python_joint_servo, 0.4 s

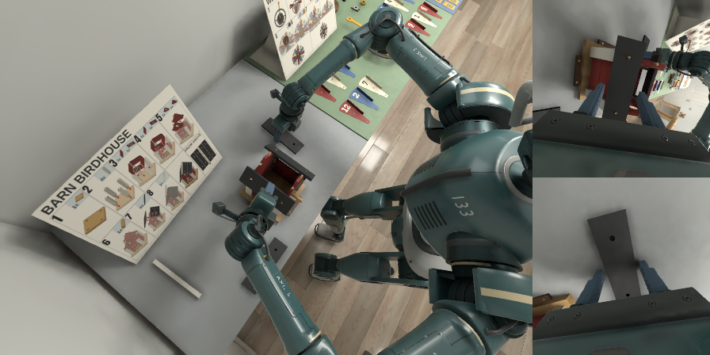R joints 97 43 -119 94 -86 66 79, 481 -234 16, 0 0 -100, -49 -87 0, 63. L joints 97 40 -105 87 -41 56 9, 498 66 160, -10 -72 -69, -29 -64 71, 58. Torso joints 404. Base. Camera 512 286 819, -1 -38 -92, -97 -22 10
right.servo_j([1.690, 0.752, -2.076, 1.647, -1.508, 1.144, 1.376])
right.gripper.move(0.063)
left.servo_j([1.697, 0.697, -1.836, 1.522, -0.708, 0.974, 0.156])
left.gripper.move(0.058)
torso.move(0.404)
base.move(0.000, 0.000, 0.000)

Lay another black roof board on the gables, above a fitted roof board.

right.servo_j([1.689, 0.751, -2.076, 1.646, -1.509, 1.143, 1.376])
right.gripper.move(0.020)
